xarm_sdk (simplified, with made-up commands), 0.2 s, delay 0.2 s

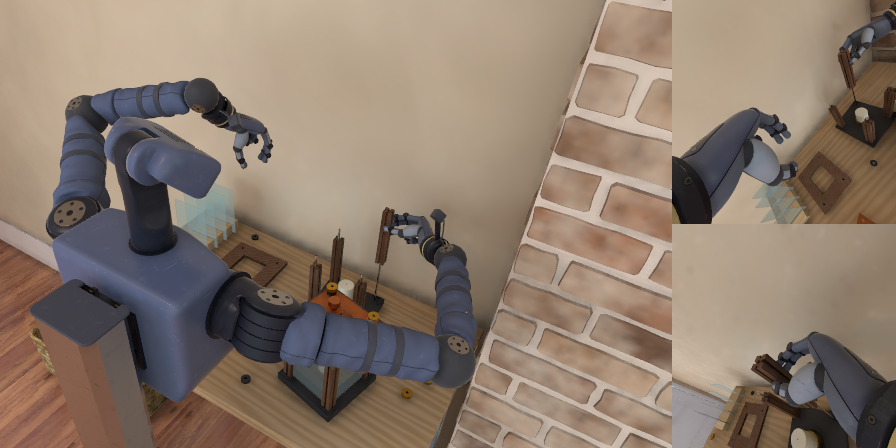R 623 -210 1138, -2 95 -31, 100 1 -6, 18, tips 15 29 124, 25 61 125, 8 62 125, -10 42 57, -21 38 54. L 481 115 1283, 5 -3 -100, -94 35 -6, 38, tips 15 -21 124, 24 -73 126, 6 -73 126, -10 -40 66, -22 -39 59. Base. Camera -450 -606 1994, 71 36 -61, 51 -86 7
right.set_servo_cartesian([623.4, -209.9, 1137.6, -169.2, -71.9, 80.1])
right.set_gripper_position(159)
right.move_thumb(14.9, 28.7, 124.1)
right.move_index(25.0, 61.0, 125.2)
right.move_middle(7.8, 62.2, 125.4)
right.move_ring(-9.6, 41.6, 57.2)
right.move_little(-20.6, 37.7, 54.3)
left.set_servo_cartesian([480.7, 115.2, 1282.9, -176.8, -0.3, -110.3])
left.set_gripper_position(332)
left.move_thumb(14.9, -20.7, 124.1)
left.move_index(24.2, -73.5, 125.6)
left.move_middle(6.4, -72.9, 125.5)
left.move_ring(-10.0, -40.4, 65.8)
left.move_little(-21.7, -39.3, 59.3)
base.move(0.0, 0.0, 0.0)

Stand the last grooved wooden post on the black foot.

right.set_servo_cartesian([623.1, -209.6, 1076.2, -168.4, -72.0, 79.4])
right.set_gripper_position(28)
right.move_thumb(18.2, 59.1, 112.8)
right.move_index(21.6, 46.4, 119.5)
right.move_middle(5.8, 46.3, 118.2)
right.move_ring(-9.7, 41.7, 56.8)
right.move_little(-20.1, 37.7, 54.7)
left.set_servo_cartesian([480.7, 115.2, 1282.6, -176.8, -0.3, -110.3])
left.move_thumb(14.8, -20.8, 124.1)
left.move_index(24.2, -72.9, 125.6)
left.move_middle(6.3, -72.8, 125.5)
left.move_ring(-10.0, -40.4, 65.9)
left.move_little(-21.0, -38.9, 59.1)
base.move(-0.1, 0.0, 0.0)
